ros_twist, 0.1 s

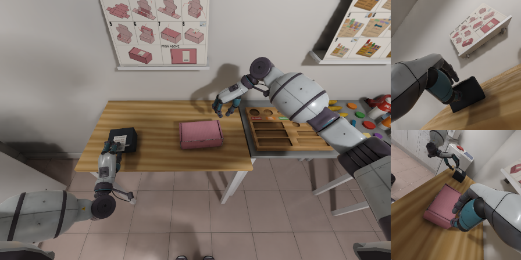R 676 -142 157, 0 6 -100, -9 99 6, 15, tips 22 40 153, 30 75 155, 6 76 154. L 515 367 73, 87 13 -48, -47 -7 -88, 30, tips 21 -32 153, 30 -83 155, 6 -84 155. Base. Head 0 52. Camera 133 0 719, 62 0 -79, 0 -100 0

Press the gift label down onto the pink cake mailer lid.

right_twist: {linear: {x: 0.000, y: 0.000, z: 0.000}, angular: {x: 0.00, y: 0.00, z: 0.00}}
right_gripper: {position: 0.015}
right_thumb: {thumb_x: 0.000, thumb_y: 0.000, thumb_z: 0.000}
right_index: {index_x: 0.000, index_y: 0.000, index_z: 0.000}
right_middle: {middle_x: 0.000, middle_y: 0.000, middle_z: 0.000}
left_twist: {linear: {x: 0.000, y: 0.000, z: 0.000}, angular: {x: 0.00, y: 0.00, z: 0.00}}
left_gripper: {position: 0.030}
left_thumb: {thumb_x: 0.000, thumb_y: 0.000, thumb_z: 0.000}
left_index: {index_x: 0.000, index_y: 0.000, index_z: 0.000}
left_middle: {middle_x: 0.000, middle_y: 0.000, middle_z: 0.000}
cmd_vel: {linear: {x: 0.000, y: 0.000}, angular: {z: 0.00}}
head: {pan: 0.00, tilt: 0.00}
